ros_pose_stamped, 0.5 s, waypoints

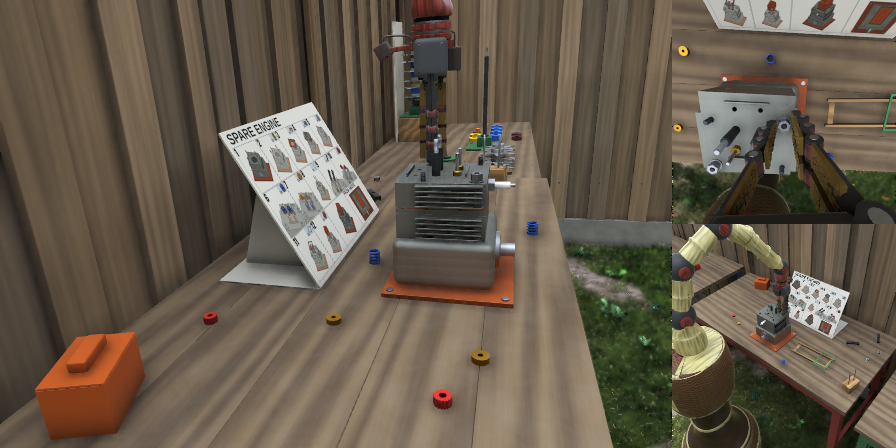R 571 -116 206, 0 0 -100, 10 -100 0, 21. Base. Camera 446 755 381, 32 -89 -33, -95 -31 -7
pose: {position: {x: 0.5713, y: -0.1159, z: 0.2057}, orientation: {x: -0.999, y: -0.049, z: 0.002, w: 0.001}}
gripper: {position: 0.0214}
base: {forward: 0.0000, left: 0.0000, turn_left: 0.000}

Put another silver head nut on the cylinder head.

pose: {position: {x: 0.5713, y: -0.1159, z: 0.2477}, orientation: {x: -0.999, y: -0.051, z: 0.002, w: 0.000}}
base: {forward: -0.0003, left: -0.0001, turn_left: 0.000}
